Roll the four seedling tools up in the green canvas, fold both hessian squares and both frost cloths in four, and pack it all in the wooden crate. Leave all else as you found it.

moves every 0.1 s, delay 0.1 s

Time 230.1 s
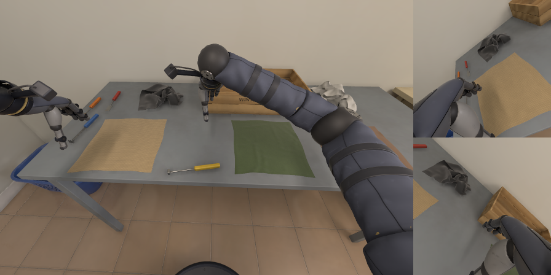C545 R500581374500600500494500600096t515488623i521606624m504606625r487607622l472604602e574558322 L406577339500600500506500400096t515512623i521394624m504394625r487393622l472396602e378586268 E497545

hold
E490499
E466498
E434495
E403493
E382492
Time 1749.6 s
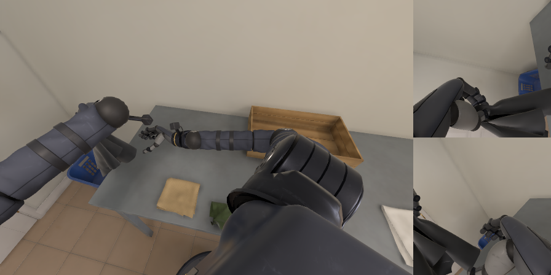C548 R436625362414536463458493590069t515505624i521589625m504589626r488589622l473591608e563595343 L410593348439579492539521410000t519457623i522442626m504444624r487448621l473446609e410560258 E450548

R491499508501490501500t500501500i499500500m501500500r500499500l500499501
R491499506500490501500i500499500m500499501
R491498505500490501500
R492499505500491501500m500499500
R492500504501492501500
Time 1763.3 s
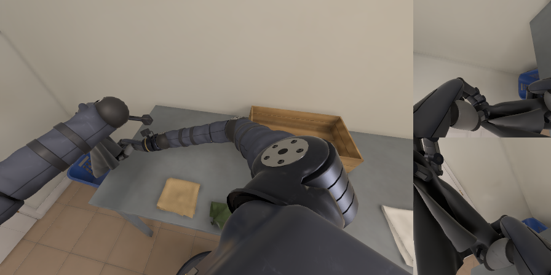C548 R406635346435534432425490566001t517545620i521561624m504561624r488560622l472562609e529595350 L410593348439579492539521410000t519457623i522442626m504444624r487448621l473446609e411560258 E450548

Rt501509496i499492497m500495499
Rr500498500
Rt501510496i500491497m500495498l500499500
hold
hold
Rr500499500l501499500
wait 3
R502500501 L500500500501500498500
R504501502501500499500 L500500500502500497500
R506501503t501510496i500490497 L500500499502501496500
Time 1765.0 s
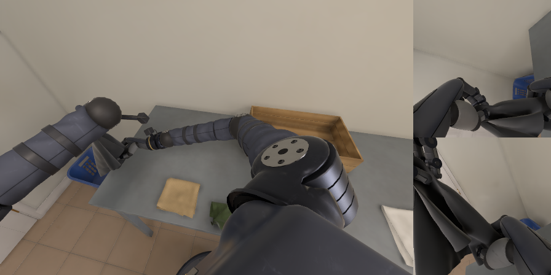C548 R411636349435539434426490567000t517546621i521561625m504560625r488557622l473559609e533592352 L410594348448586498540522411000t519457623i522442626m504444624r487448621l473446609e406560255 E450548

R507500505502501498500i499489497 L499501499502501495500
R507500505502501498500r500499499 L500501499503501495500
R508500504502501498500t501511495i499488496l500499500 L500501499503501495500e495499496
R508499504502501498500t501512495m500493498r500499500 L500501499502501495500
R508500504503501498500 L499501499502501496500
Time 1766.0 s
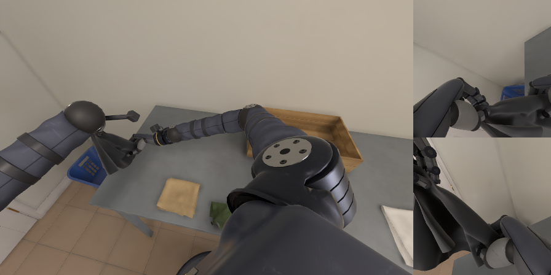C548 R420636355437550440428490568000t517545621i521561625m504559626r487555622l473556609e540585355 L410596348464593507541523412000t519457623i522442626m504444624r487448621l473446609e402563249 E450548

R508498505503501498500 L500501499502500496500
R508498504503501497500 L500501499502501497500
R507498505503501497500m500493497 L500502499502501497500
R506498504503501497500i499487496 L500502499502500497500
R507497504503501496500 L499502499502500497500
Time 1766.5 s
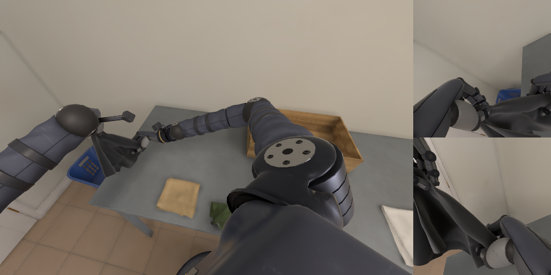C548 R424635357438556445429490569000t517545621i521561625m504559626r487555622l473556609e543579357 L410597348470595511542523412000t519457623i522442626m504444624r487448621l473446609e400565247 E450548

R507496505503501496500r500499500 L499502499502501497500
R507496505503501497500t501514494 L500502499502501497500
R507497504504501497500 L500501499502500497500
R507497504504501497500m501493497l500499500 L501501500502500496500
R507496504503501496500 L501502500502501496500
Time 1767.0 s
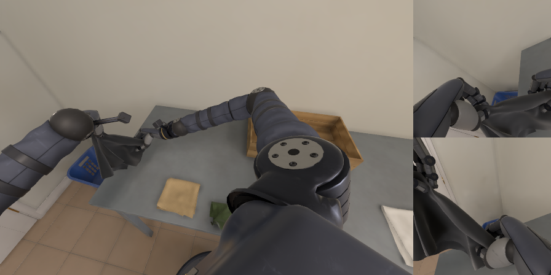C548 R428634360441564450430489570000t516545621i521561626m504559626r487554622l473556609e545572360 L410598348476596515543524413000t519457623i522442626m504444624r487448621l473446609e399567245 E450548

R507496504503501496500 L500503499502501497500
R506496504504501497500 L499502498502500497500
R506496503504501496500 L499502499502500497500
R507495504503501496500 L500502499502501497500
R507495504503501496500 L500502499502501497500
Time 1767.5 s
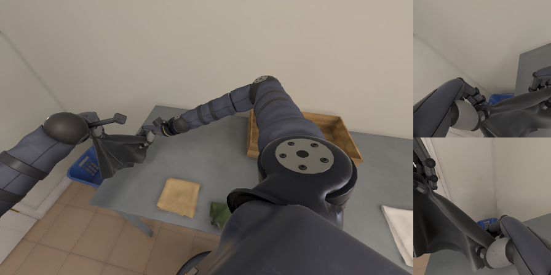C548 R432632363445571456430490571000t516545621i521561626m504559626r487554622l473555609e545562361 L411600348482597519543525413000t519457623i522442626m504444624r487448621l473446609e398570242 E450548

R507495504504501496500 L500502499502500497500
R506494503504501496500 L500502499501500497500
R506494504504501496500 L500502499502501497500
R505493503504501496500 L500502499502501497500
R505494503504501495500 L500502499502500497500
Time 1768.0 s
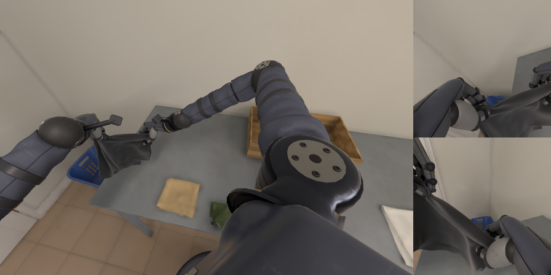C548 R435629365449577462431490572000t516545621i521561626m504559626r487554622l473555609e545554362 L411601347488597522543525414000t519457623i522442626m504444624r487448621l473446609e397571241 E450548

R505494503504501495500 L500502500502500498500
R505493503504502496500 L500502500502500498500
R505493502504502496500 L500502499502500497500
R505494502504501496500 L500502499502500497500
R504494502504501496500 L500502499501501497500
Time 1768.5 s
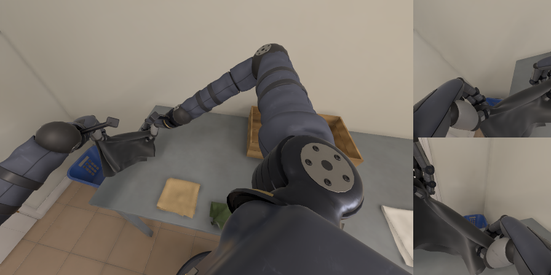C548 R438626367455584470433490573000t516545621i521561626m504559626r487554622l473555609e542542362 L411602347493596526545526415000t519457623i522442626m504444624r487448621l473446609e396574238 E450548

R504493502503501496500 L500502499501501498500
R503493502503501496500e497486498 L499502499502500498500
R503493502504501495500e497488498 L500502499502500497500
R504493502504501495500e498488498 L500501499502501497500
R503493502504501496500e500492499 L500501499502501498500
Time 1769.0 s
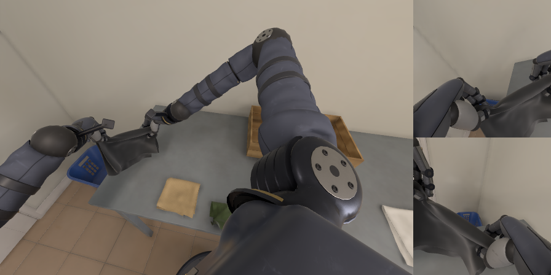C548 R441622369461589477433490574000t516545621i521561626m504559626r487554622l473555609e541534361 L411603347499596529545527415000t519457623i522442626m504444624r487448621l473446609e396576236 E450548

R503494501504501496500e500493499 L500503499501500498500
R503493501503501496500e501494499 L500502500501500498500
R503492501503502496500e499492498 L500502500502500498500
R503493501504502496500e499492498 L500502499502500498500
R502493501504501496500e501495499 L500502499501500498500
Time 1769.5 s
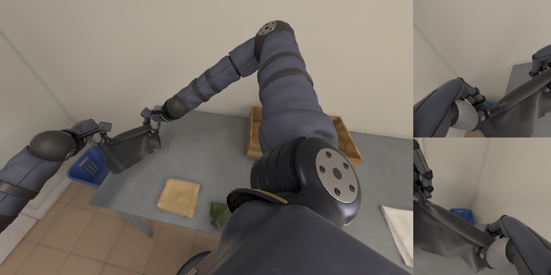C548 R443619370467593484435490575000t516545621i521561626m504559626r487554622l473555609e541532361 L411605347502595532546527415000t519457623i522442626m504444624r487448621l473446609e395578235 E450548

R502493500503501496500e500495499 L499501499501500498500
R502495500e500496499
R501497501501500498500e501500500 L500501499501501499500
Re500501500
hold
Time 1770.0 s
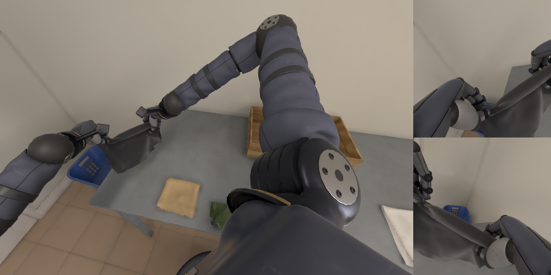C548 R444616371473596489435490575000t516545621i521561626m504559626r487554622l473555609e541530360 L412606347506594534546528416000t519457623i522442626m504444624r487448621l473446609e395580233 E450548

hold
R500499499
hold
hold
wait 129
B496500500
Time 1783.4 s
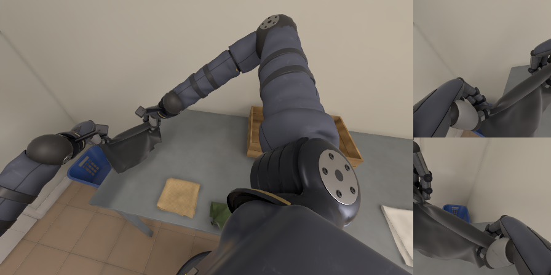C548 R444616371473596489435490575000t516545621i521561626m504559626r487554622l473555609e541530360 L412606347506594534546528416000t519457623i522442626m504444624r487448621l473446609e395579233 E450548

B488500500
B479500500
B470500500
B462500499
B455500499
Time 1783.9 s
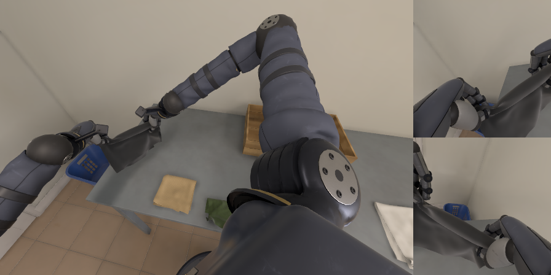C548 R444616370473596489435491575000t516545621i521561626m504559626r487554622l473555609e542530360 L412606347506594534546527415000t519457623i522442626m504444624r487448621l473446609e396579233 E450548

B448500499
B443500500
B439500500
B435500500
B433500499
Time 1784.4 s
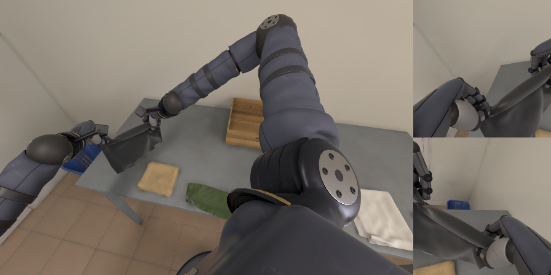C548 R444616370473596489435490575000t516545621i521561626m504559626r487554622l473555609e544530358 L412606347506594534546528415000t519457623i522442626m504444624r487448621l473446609e398579231 E450548

B432500499
B433500500
B435500500
B437500500
B441500500
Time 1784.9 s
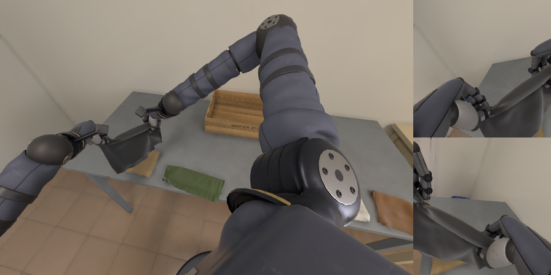C548 R444616371473596489435490575000t516545621i521561626m504559626r487554622l473555609e543530358 L411605347506594534546528416000t519457623i522442626m504444624r487448621l473446609e398579231 E450548

B447500500
B454500499
B460500499
B468500500
B477500500
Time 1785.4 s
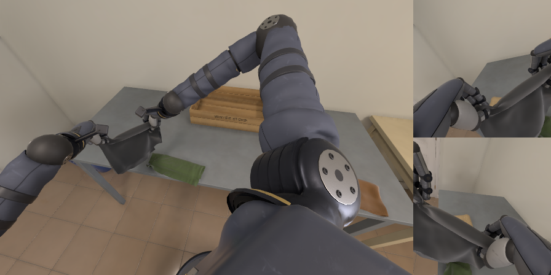C548 R444616371473596489435490575000t516545621i521561626m504559626r487554622l473555609e542530360 L411605347506594534546528416000t519457623i522442626m504444624r487448621l473446609e396579233 E450548

B486500500
hold
B499500496
B500500487
B500500477
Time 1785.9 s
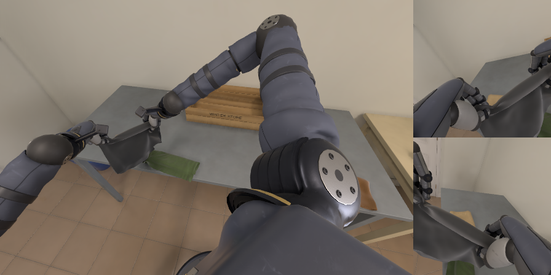C548 R444616370473596489435490575000t516545621i521561626m504559626r487554622l473555609e543530360 L412606347506594534546528416000t519457623i522442626m504444624r487448621l473446609e396579234 E450548

R503499500 L503498500 B500500469
B500500461
R502500501 B500500453
L500501501 B500500446
B500500439
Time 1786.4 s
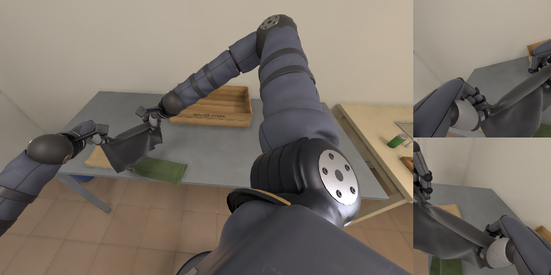C548 R444616371473596489435490575000t516545621i521561626m504559626r487554622l473555609e544530360 L412605347506594534546528416000t519457623i522442626m504444624r487448621l473446609e396579236 E450548

R502499500 B500500434
L502499500 B500500429
B500500426
B500500423
R500500500500501500500 B500500421
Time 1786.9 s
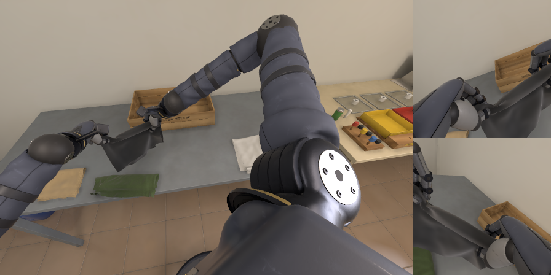C548 R444616371473596489435490575000t516545621i521561626m504559626r487554622l473555609e546530359 L412606348506594534546528415000t519457623i522442626m504444624r487448621l473446609e396579237 E450548

B500500420
B500500421
B500500423
B500500425
B500500428
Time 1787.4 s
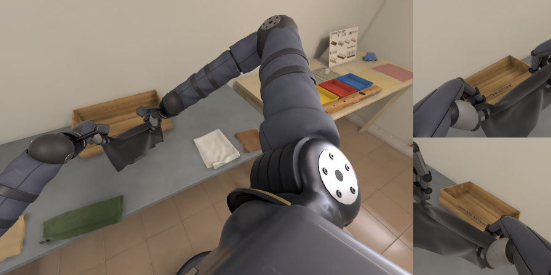C548 R444616371473596489435490576000t516545621i521561626m504559626r487554622l473555609e542530360 L412606347506594534546528415000t519457623i522442626m504444624r487448621l473446609e395579234 E450548

B500500433
B500500439
B500500445
R499499499 B500500452
L499499498 B500500460
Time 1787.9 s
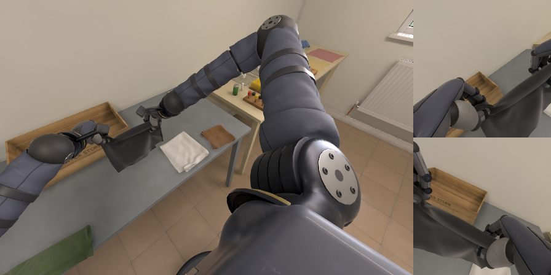C548 R444616371473596489435490576000t515545621i521561626m504559626r487554622l473555609e544530360 L412606348506594534546528415000t519457623i522442626m504444624r487448621l473446609e395579236 E450548

B500500468
R499500499 B500500477
R499500499 L498500499 B500500486
R498500499
hold
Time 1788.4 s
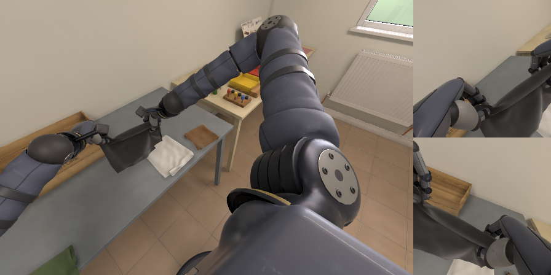C548 R444616371473596489435490576000t515545621i521561626m504559626r487554622l473555609e541530360 L412605347506594534546528415000t519457623i522442626m504444624r487448621l473446609e395579233 E450548

hold
L500500499
hold
R501499500
hold
